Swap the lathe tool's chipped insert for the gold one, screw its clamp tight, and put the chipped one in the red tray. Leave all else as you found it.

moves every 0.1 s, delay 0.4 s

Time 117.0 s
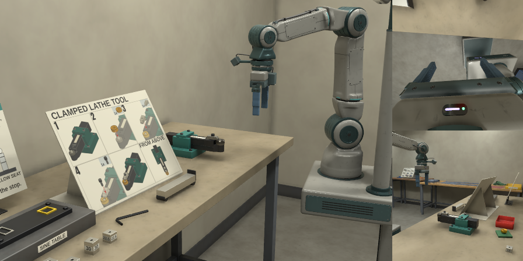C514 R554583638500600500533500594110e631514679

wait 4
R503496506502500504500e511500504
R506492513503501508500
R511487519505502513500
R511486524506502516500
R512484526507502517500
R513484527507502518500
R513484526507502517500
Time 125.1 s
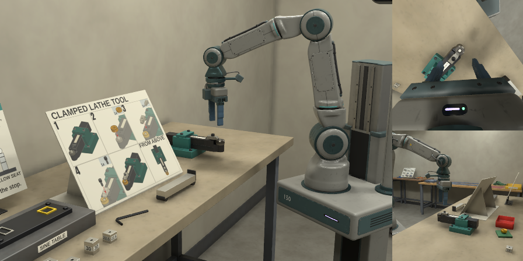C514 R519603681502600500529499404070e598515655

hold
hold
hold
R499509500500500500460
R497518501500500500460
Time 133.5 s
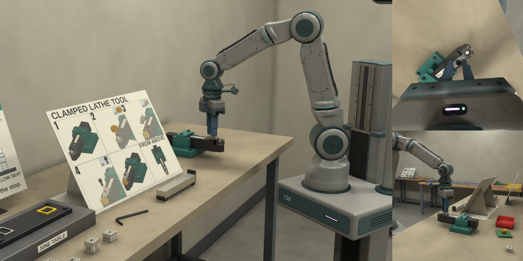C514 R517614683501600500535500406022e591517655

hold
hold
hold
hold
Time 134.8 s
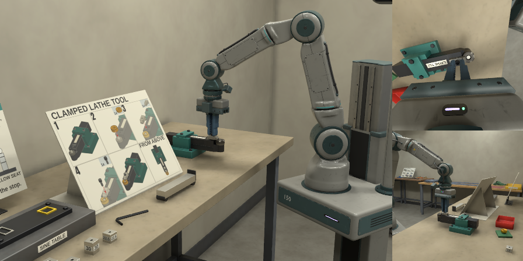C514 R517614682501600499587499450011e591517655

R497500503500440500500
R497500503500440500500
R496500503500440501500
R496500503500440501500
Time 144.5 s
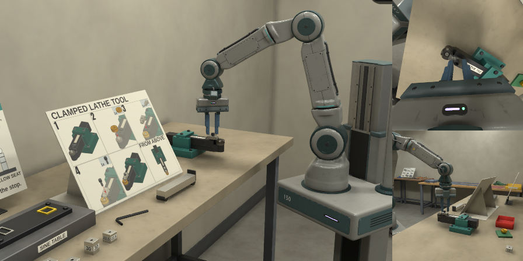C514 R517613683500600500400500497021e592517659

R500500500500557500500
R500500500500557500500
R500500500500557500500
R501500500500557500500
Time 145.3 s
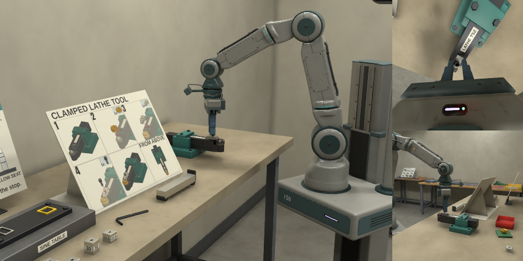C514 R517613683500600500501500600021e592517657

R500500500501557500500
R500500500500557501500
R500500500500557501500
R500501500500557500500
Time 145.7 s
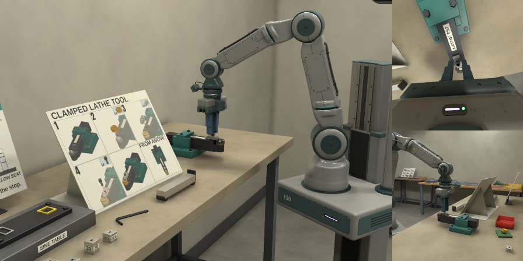C514 R517613683500600500572500570021e592517656

R500501500500557500500
R500501500500557500500e500500502
R500500500501557501500
R500501500501557500500
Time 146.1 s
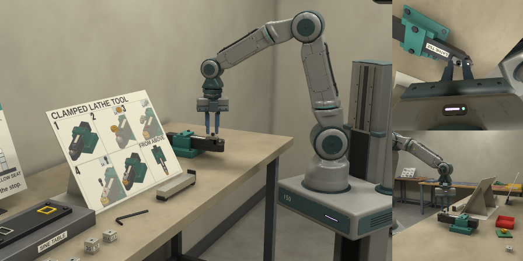C514 R517613683500600500600500497021e592517656

R500501499500553500500
R500501500500534500500
R500500501500514501500
hold
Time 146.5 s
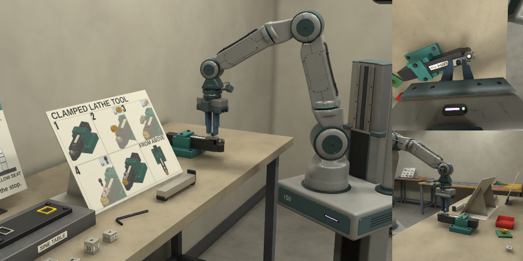C514 R517613683500600500567500426021e591517656

R500500500500500500479
hold
hold
hold
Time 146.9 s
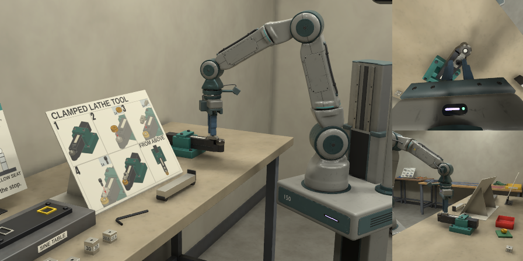C514 R517613683500600500523500403021e591517655

hold
hold
R499500502500477500500
R499500502500454500500
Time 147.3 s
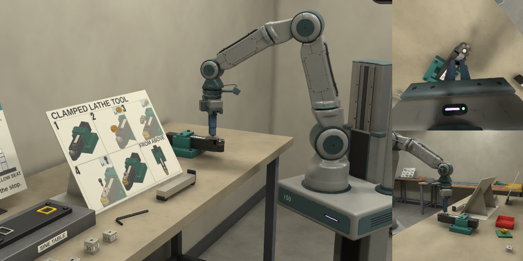C514 R517613682500600500523500403011e591517655

R499500502500441500500
R499500502500440500500
R499500502500440500500
R499500503500440500500
R498500503500439501500
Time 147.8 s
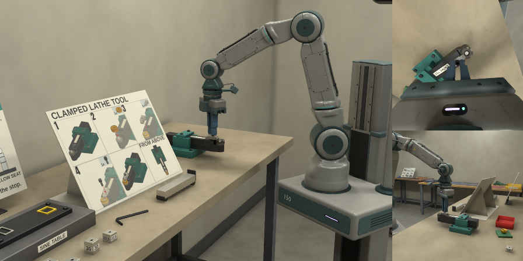C514 R517613682501600499559499419011e591517655

R498500503500439501500
R498500503500440501500
R497500503501440500500
R497500503501440501500
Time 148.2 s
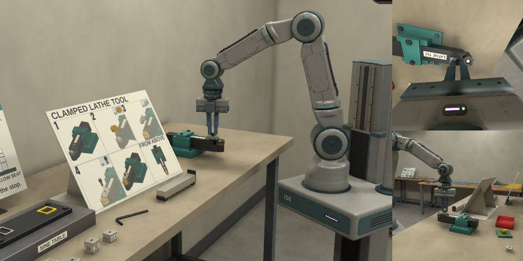C514 R517613682501600499599499489011e591517656

R497500503500440501500
R496500502500440501500
R496500502500439501500
R496500502500439501500
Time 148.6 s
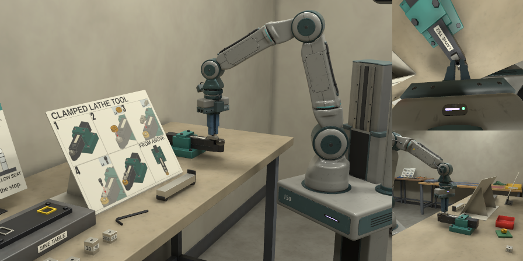C514 R518613682501600500575499566011e592517657

R496500501500439501500
R496500501500440501500
R496500500500440501500
R496500500500440501500
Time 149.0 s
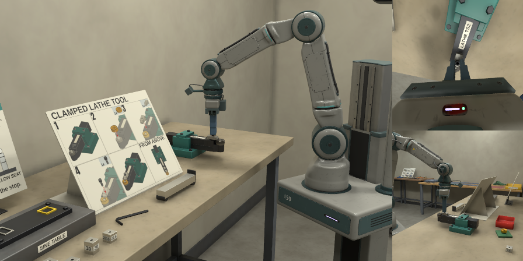C514 R518613682501600499501501600011e592517657

R496500500499439501500
R497500500499439501500
R497500499499440501500
R497500499500440501500
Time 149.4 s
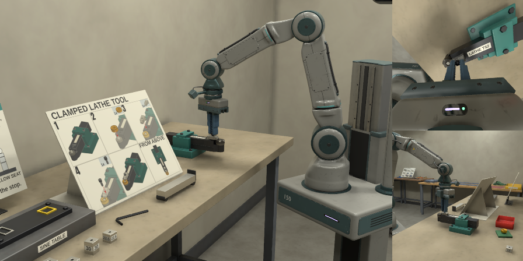C514 R518613683501600500427501568011e592517658

R497500499500442500500
R498500499500452500500
R498500499499465500500
R498500499499481501500
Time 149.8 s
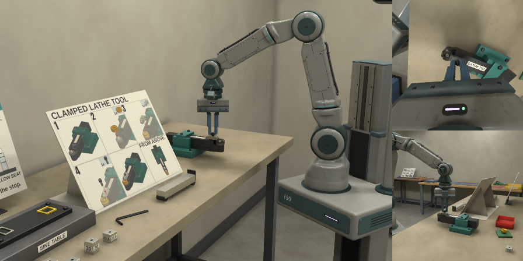C514 R517613683501600500400501491011e592517659

R498500499500493501510
hold
R500500500500503500500
R501500501500522500500
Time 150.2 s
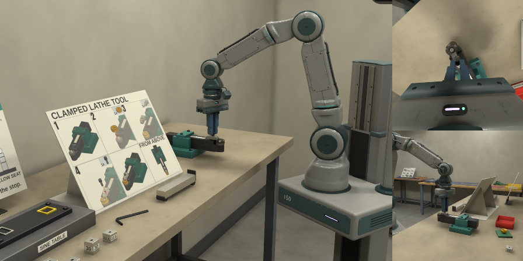C514 R517613683501600500423501437011e592517659

R500499501500542500500
R500499500500554500500
R500499500500557501500
R500499500500557501500
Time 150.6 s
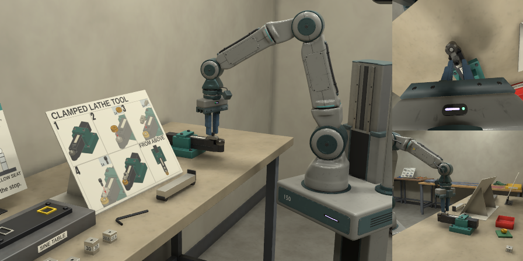C514 R517613683500600500422500438021e592517659

R500499500500557500500
R500499500500557500500
R500499500500557500500
R500499500500557500500
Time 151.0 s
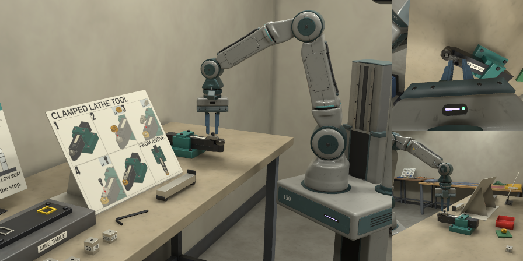C514 R517613683500600500400500508021e592517658

R500500500500556500500e500500502
R500500500500556500500
R500500500501557500500
R500500499500557500500
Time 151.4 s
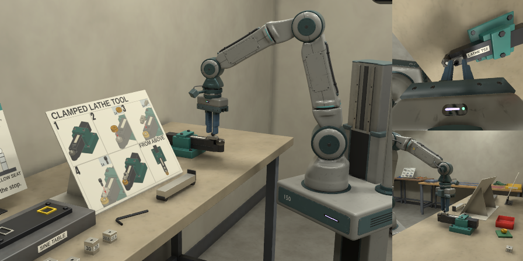C514 R517612683500600500436500577021e592517658

R500500500500557500500
R500500501500557500500
R500500500501557500500
R500500500501557501500
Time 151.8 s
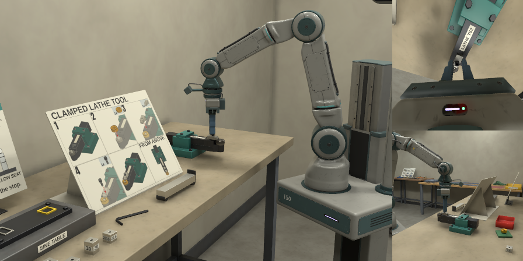C514 R517612683500600500510500599021e592517658

R500500500500557501500
R500500500500557501500
R500501500500557500500
R500501499500556500500
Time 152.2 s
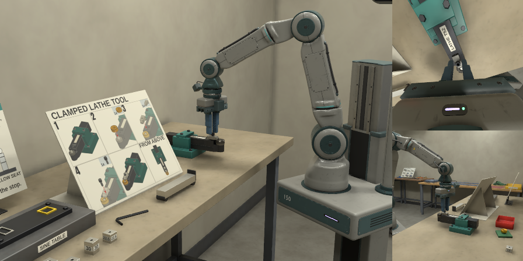C514 R517612683501600500578499562021e592517657

R500501500500557500500
R500501500500557500500
R500501500500557501500
R500501500501557501500
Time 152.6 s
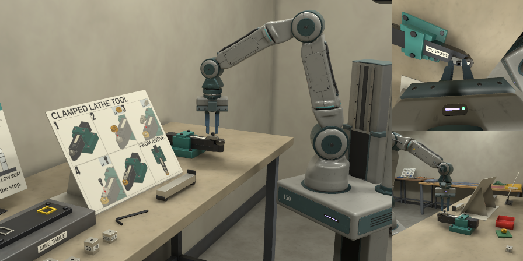C514 R517612683500600500599500487021e592517656

R500500500501553500500
R500500500500534500500
R500500500500514500500
hold
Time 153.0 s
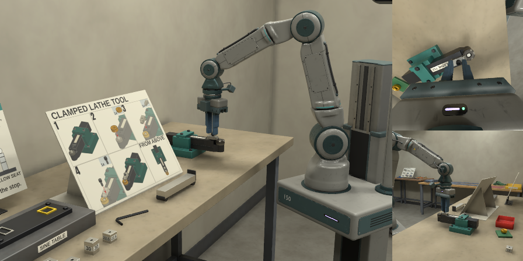C514 R517613683500600500560500420021e591517655

R500500500500500500479
hold
hold
hold
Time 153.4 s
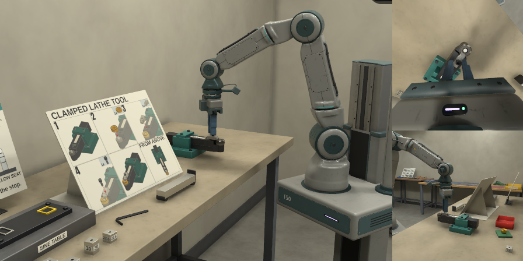C514 R517613683500600500523500403021e591517655

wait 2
R500500502500477500500
R500500502500454500500
R500500502500441500500
R499500502500440500500
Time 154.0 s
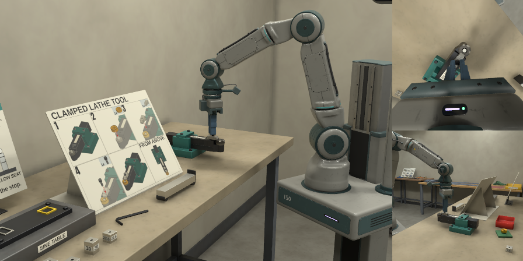C514 R517613682500600500523500403011e591517655

R499500503500440500500
R499500503500440500500
R498500503500440500500
R498500503501439501500
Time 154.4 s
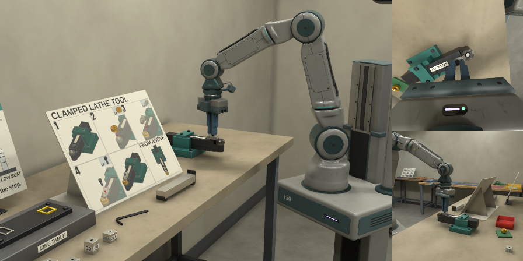C514 R517613682500600500574499433011e591517655

R498500503501439501500
R497500503500440501500
R497500503500445500500
R496500503500452501500
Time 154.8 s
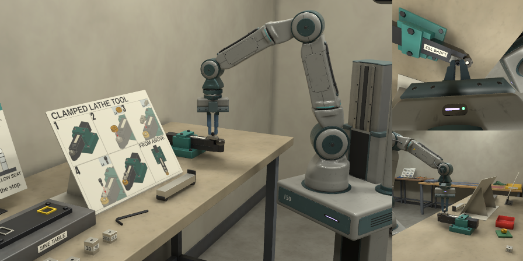C514 R517613682501600499600499510011e591517656

R496500503501470501500
R496500502501487501518
hold
hold
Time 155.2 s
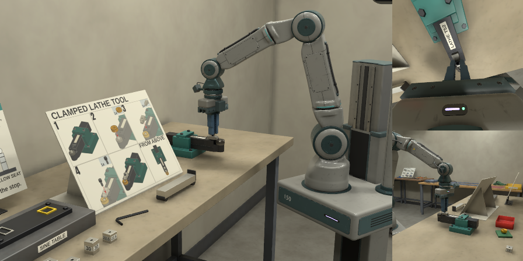C514 R518613682501600499563500578011e592517656

hold
hold
hold
hold
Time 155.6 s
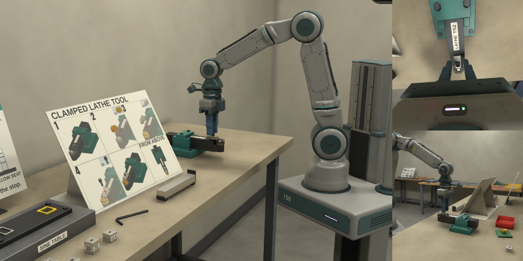C514 R517613683501600500547500588029e591517657

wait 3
R501504500
R501508499
R501510499
R501509499
R501506500
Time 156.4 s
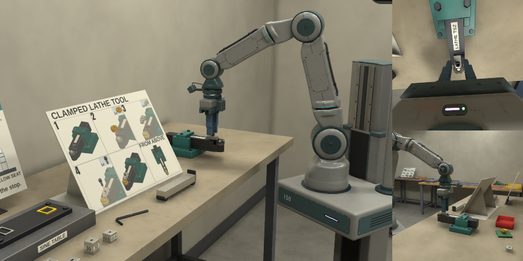C514 R517613683500600500547500588029e592517657

hold
hold
R500500500500500500483
hold
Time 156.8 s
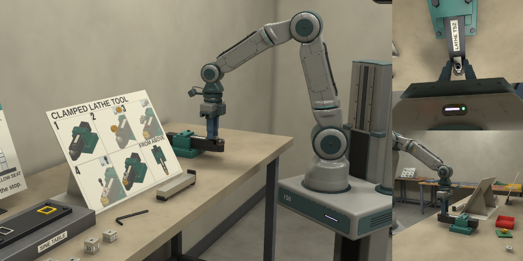C514 R517617682501600500547500588029e590517657

hold
hold
R500500500500500500493
hold
